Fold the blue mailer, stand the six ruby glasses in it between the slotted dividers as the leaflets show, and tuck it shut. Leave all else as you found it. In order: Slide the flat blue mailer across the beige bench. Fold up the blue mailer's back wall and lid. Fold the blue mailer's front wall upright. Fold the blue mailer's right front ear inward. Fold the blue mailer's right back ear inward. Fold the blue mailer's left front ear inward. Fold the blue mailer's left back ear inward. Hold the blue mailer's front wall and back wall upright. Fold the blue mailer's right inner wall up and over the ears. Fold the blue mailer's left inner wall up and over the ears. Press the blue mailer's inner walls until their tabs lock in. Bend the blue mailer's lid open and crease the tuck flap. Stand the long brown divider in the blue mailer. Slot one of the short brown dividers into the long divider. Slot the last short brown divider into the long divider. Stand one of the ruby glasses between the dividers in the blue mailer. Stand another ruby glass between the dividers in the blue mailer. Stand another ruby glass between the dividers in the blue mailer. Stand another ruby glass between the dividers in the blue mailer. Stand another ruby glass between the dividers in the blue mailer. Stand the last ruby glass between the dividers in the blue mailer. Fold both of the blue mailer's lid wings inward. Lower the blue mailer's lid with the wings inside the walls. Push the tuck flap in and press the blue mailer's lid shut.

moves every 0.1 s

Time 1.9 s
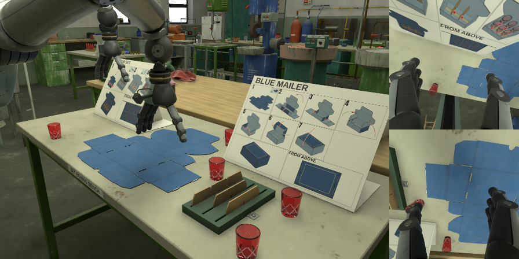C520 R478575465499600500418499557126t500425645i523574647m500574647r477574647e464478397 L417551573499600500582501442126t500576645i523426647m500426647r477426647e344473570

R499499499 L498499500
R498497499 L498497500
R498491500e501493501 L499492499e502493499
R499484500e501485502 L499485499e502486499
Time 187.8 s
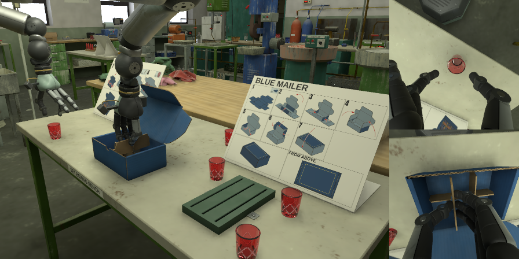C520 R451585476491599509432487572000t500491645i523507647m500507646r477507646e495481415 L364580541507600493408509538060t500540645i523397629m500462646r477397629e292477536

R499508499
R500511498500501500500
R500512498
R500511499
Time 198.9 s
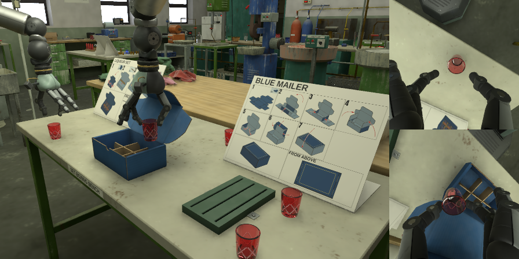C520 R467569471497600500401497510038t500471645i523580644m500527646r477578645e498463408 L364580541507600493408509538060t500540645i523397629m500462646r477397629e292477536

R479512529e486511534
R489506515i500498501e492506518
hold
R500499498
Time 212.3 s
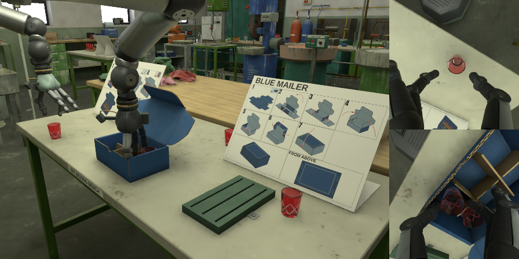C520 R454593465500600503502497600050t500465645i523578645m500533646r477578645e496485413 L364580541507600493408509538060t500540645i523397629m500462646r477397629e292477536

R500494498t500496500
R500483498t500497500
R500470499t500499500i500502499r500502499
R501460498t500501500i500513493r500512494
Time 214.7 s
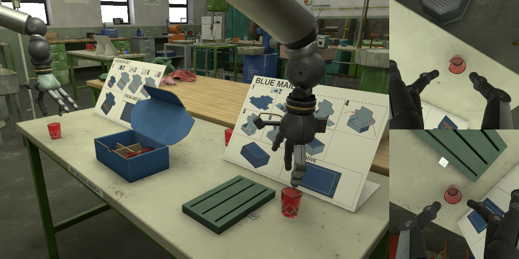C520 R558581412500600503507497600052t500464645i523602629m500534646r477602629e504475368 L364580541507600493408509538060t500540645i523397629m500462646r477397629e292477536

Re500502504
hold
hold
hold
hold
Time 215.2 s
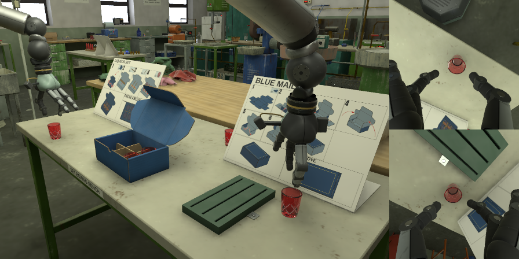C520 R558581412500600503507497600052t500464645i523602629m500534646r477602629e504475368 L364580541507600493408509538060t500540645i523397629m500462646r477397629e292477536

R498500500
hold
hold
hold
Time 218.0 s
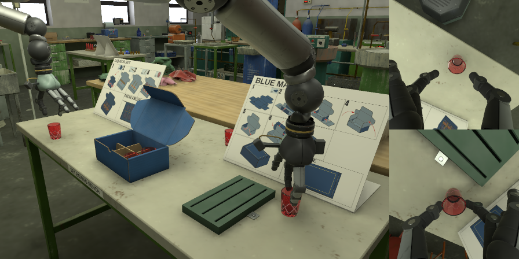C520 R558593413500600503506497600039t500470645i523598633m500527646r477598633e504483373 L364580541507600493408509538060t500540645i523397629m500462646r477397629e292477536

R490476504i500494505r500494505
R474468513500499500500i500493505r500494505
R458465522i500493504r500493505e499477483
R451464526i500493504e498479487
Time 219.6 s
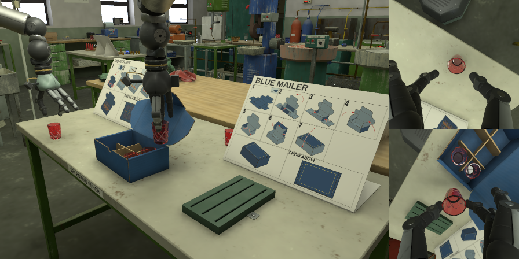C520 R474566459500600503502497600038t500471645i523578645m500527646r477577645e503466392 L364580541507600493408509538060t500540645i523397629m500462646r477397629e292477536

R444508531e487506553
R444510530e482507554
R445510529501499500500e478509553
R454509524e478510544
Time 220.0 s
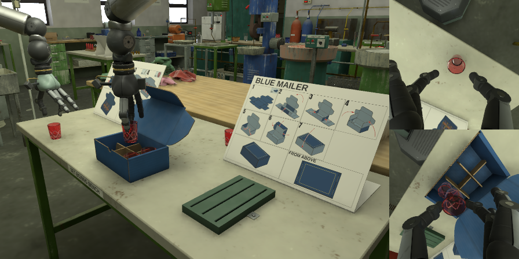C520 R450570473501600503501497600038t500471645i523578645m500527646r477577645e495470416 L364580541507600493408509538060t500540645i523397629m500462646r477397629e292477536

R466507518
R481504509
hold
hold
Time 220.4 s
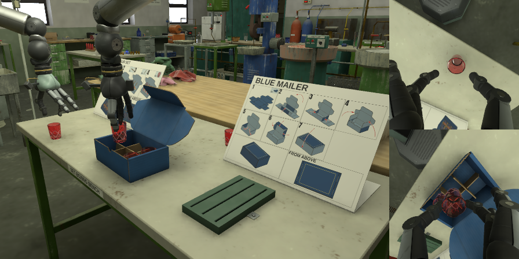C520 R443572477501600503501497600038t500471645i523578645m500527646r477577645e489472425 L364580541507600493408509538060t500540645i523397629m500462646r477397629e293477536

hold
hold
hold
hold
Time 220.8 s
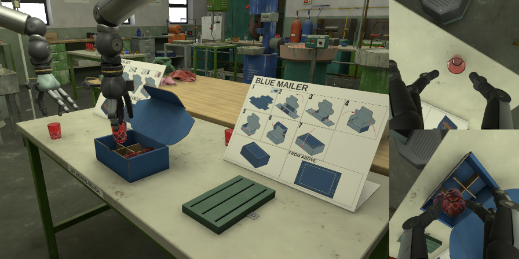C520 R443572477500600504501496600038t500471645i523578645m500527646r477577645e490472424 L364580541507600493408509538060t500540645i523397629m500462646r477397629e292477536

R501499498
hold
hold
hold
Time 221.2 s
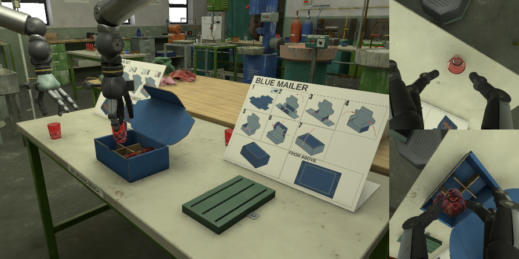C520 R443572476500600504501496600038t500471645i523578645m500527646r477577645e490472424 L364580541507600493408509538060t500540645i523397629m500462646r477397629e292477536

R500506498
R501515498
R501526498
R501533498
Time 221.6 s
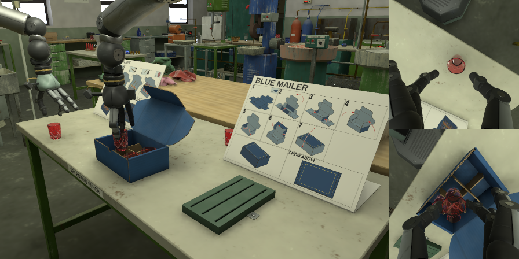C520 R443580476500600503501497600038t500471645i523578645m500527646r477577645e490477425 L364580541507600493408509538060t500540645i523397629m500462646r477397629e292477536

R501534498
R501531497e496516504
R502521497e498511501
R503510496e501508497
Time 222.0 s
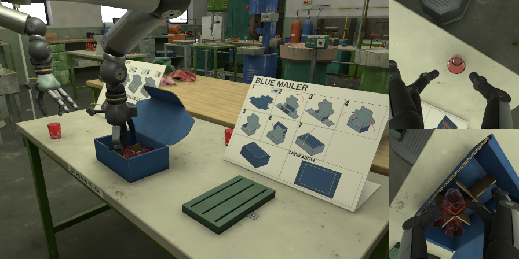C520 R444592476500600503501497600038t500471645i523578645m500527646r477577645e488484426 L364580541507600493408509538060t500540645i523397629m500462646r477397629e293477536

R503504494e502502497
R503501495e502501497
R502500496e501502498
R501501498e500500500
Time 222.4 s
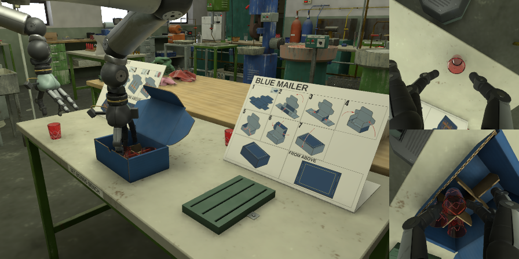C520 R445592474500600504501496600038t500472644i523578645m500528646r477577645e489485424 L364580541507600493408509538060t500540645i523397629m500462646r477397629e293477536

Re499502501
R500502499
R499503499
R499503500
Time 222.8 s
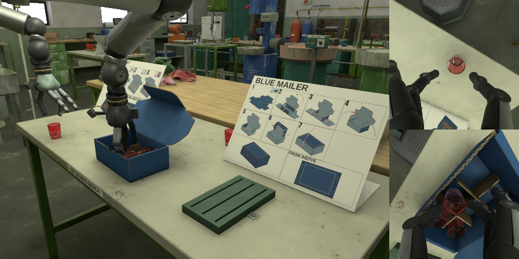C520 R445592475500600503501497600038t500472644i523578645m500528646r477577645e489485424 L364580541507600493408509538060t500540645i523397629m500462646r477397629e293477536

hold
hold
hold
R500501498
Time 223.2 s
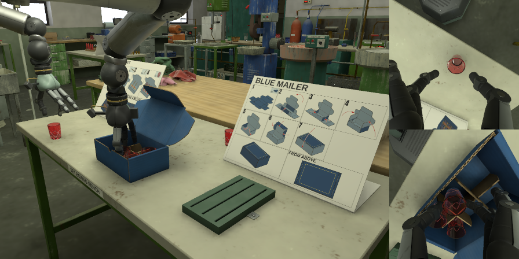C520 R445592475500600503501497600038t500472644i523578645m500528646r477577645e489485425 L364580541507600493408509538060t500540645i523397629m500462646r477397629e293477536

R500500499
R498500501
R497501502
R498502501
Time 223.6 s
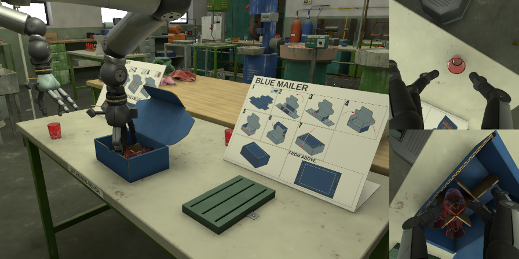C520 R444592476501600503501497600039t500472644i523578645m500528646r477577645e488485425 L364580541507600493408509538060t500540645i523397629m500462646r477397629e293477536

R499503500
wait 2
R500501499
R500498499
R500496499t500509499m500483496
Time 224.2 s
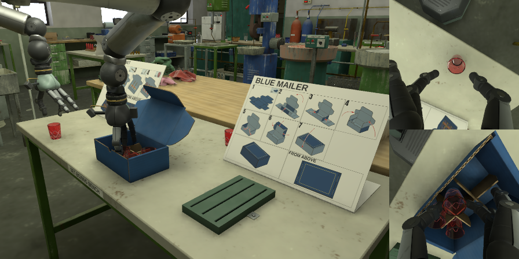C520 R444592476501600503500497600039t500472644i523578645m500528646r477577645e488485426 L364580541507600493408509538060t500540645i523397629m500462646r477397629e293477536

R500494498
R501495497
R502498496
R502499496
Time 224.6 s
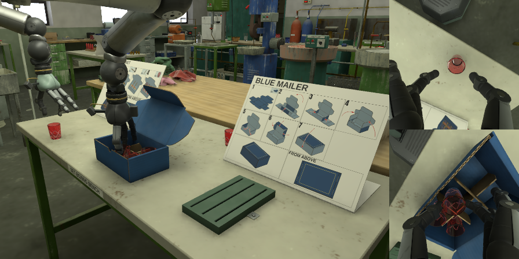C520 R445591475500600504501496600038t500471645i523578645m500527647r477577645e489485424 L364580541507600493408509538060t500540645i523397629m500462646r477397629e292477536

R502499496
hold
hold
R498499500
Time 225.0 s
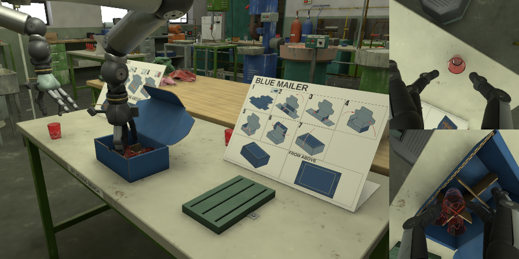C520 R445591475500600504501496600038t500470645i523578645m500527647r477577645e490485424 L364580541507600493408509538060t500540645i523397629m500462646r477397629e292477536

R497500502
R497500503
R497500502
R498501501
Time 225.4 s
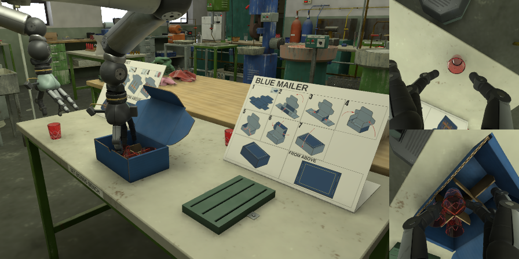C520 R444591476500600504501496600038t500470645i523578645m500527647r477577645e489485425 L364580541507600493408509538060t500540645i523397629m500462646r477397629e292477536

R499503499
R500504499
R500503499
R500501499
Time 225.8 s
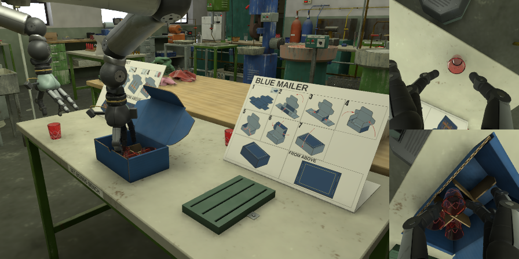C520 R444593476500600504501496600038t500471645i523578645m500527647r477577645e488486426 L364580541507600493408509538060t500540645i523397629m500462646r477397629e292477536

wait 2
Rt500492500m500505500
hold
Rt500492500
R500500498t500494500m500505500
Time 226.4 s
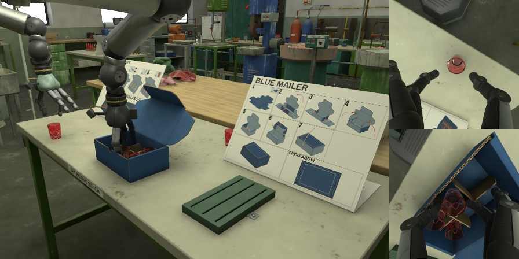C520 R444593476500600504501496600048t500465645i523578645m500531647r477577645e488486426 L364580541507600493408509538060t500540645i523397629m500462646r477397629e292477536

R500500498t500497500
Rt500499500m500502500
Rt500501500
Rt500503500
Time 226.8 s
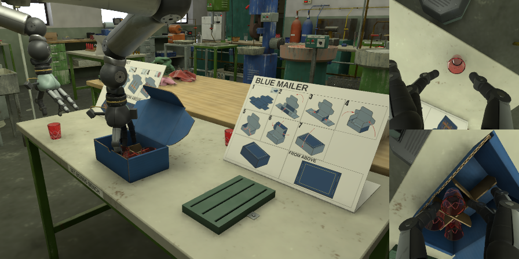C520 R444593476500600504501496600052t500463645i523578645m500533647r477577645e488486426 L364580541507600493408509538060t500540645i523397629m500462646r477397629e292477536

Rt500505500
Rt500506500
R500499499500500500500
Rt500499500
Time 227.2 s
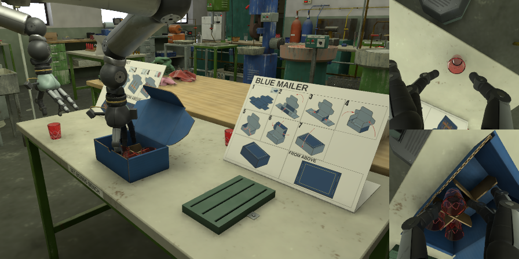C520 R444593476500600503500497600047t500469645i523578645m500533647r477577645e488486426 L364580541507600493408509538060t500540645i523397629m500462646r477397629e292477536

R500497499t500496500m500501500
R500489499e500489502
R500479499500499500500e501484501
R502472500497494499500
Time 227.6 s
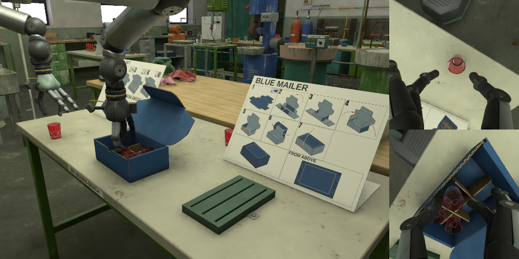C520 R444587476500600503499497600051t500465645i523577645m500534647r477577645e488482426 L364580541507600493408509538060t500540645i523397629m500462646r477397629e293477536

R504472501493490497500
R506480503489485496500t500499500e482477524
R507490504486480495500e470474534
R508494505485479495500e464471536
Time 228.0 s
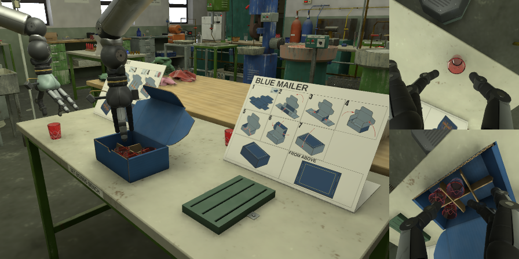C520 R447580478508599487474515595052t500465645i523577645m500534647r477577645e481472435 L364580541507600493408509538060t500540645i523397629m500462646r477397629e292477536

R508494505485479494500e460476535
R509494503486479494500e460487531
R509495503486479495500
R509500502487480495500
